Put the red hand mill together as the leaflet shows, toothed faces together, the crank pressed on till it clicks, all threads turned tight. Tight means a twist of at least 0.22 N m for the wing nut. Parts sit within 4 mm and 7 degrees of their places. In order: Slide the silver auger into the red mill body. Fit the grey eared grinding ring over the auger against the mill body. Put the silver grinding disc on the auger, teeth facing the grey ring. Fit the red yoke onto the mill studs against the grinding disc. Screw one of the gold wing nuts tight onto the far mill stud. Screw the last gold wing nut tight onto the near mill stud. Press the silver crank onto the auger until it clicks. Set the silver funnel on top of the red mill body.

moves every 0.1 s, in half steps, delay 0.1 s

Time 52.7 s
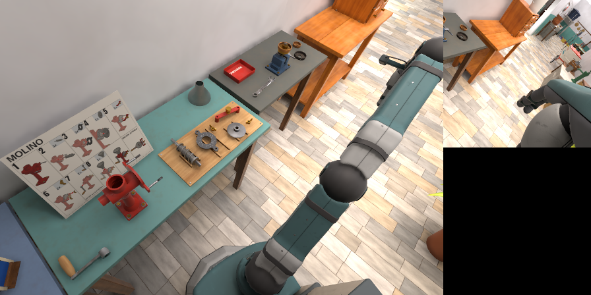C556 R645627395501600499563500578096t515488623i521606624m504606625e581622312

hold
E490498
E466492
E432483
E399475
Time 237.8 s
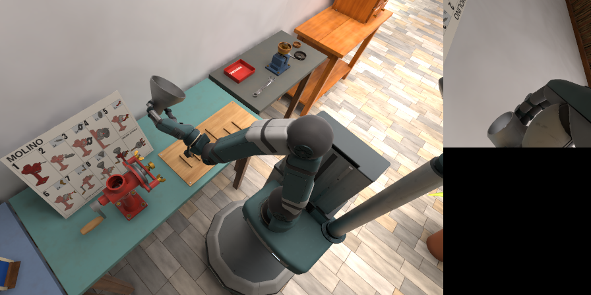C556 R460654385450489586428450452040t516519624i520571625m505575625e563605328

R447522382542486452500
R444530381534480461500t498523494i501484496
R445534383527478471500
R445540391517476480500
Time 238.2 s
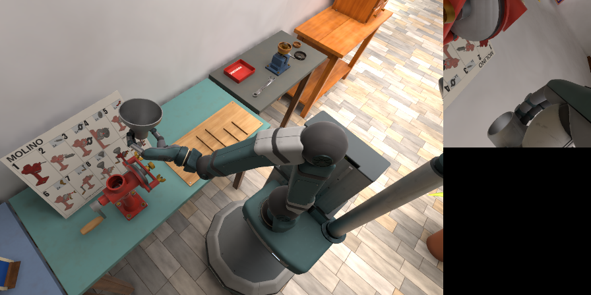C556 R451658364440483578423485437040t516519624i521571625m505576625e565605326

R448540401511478488500
R454540415504480493500
R460538428503484495500
R466534441501486498500t502523495
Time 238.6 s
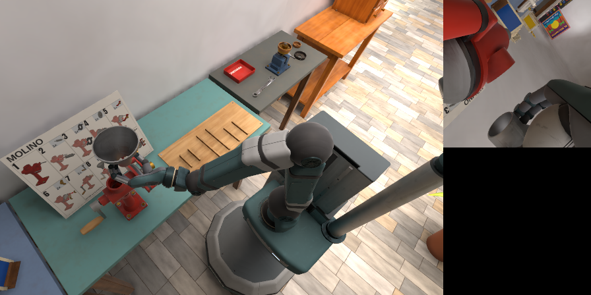C556 R440666345427482566433499426040t514519624i522571625m505577625e557606326

R472526454499490498500
R485514471
hold
hold
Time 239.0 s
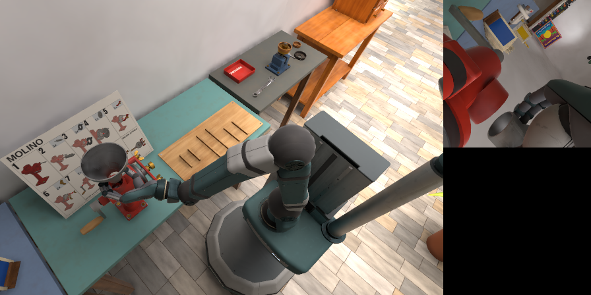C556 R434672335423483561438500422040t514519624i522571625m505577625e548607325

R499498498500500500500
R498500499501500502500
R495508497502500506500
R494516495502498508500
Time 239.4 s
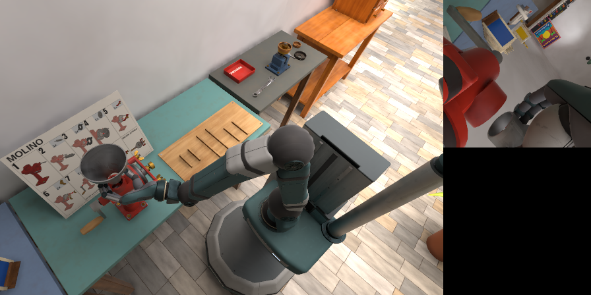C556 R434672335423481561438500421040t515519624i522571625m505577625e546608325

R495520497
R499518498501500502500
R500516500
R500516500t503523495m499493499
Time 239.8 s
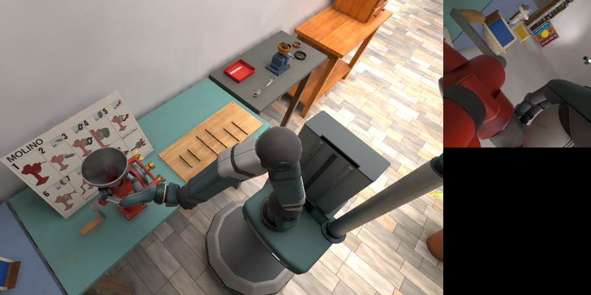C556 R433676334423479560439499421040t515519624i522571625m505577625e542610325

R500514500
R500512500
R500508500
hold
